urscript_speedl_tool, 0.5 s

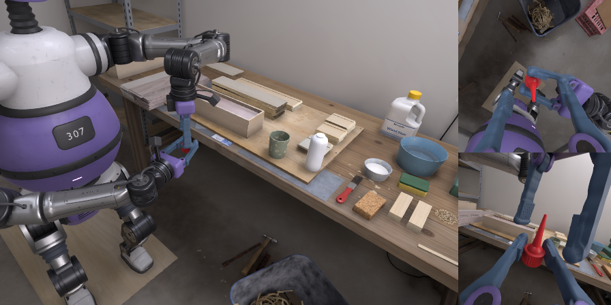R -97 514 725, 45 -7 89, 89 0 -45, 26. L -103 475 716, 0 100 0, 23 0 -97, 78. Camera 721, 3 60 80, 100 -5 0

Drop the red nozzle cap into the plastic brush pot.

speedl(in_tool([0.000, 0.000, 0.000, 0.00, 0.00, 0.00]), a=5) # right
rq_move(255) # right
speedl(in_tool([0.001, 0.001, 0.001, 0.00, 0.00, 0.00]), a=5) # left
rq_move(158) # left
